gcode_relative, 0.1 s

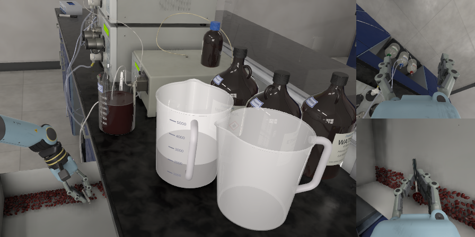R 332 -470 683, 19 -48 -86, -75 49 -44, 7. L 615 241 984, 0 0 -100, 0 100 0, 104. Camera -345 -1029 1425, 82 33 -46, 42 -91 8

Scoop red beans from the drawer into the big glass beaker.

T1 G91 G1 X-1.5 Y0.1 Z-1.5 A2.8 B0.9 C-0.6 S0.0
